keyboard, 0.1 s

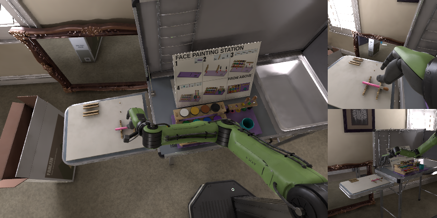R -176 747 275, -50 87 6, -12 -13 98, 10, tips 15 29 125, 15 65 126, 7 43 74, -10 40 66. Base. Camera 1691, -2 91 41, 100 2 0

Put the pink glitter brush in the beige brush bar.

> a1 x1 B 3 0 0.2
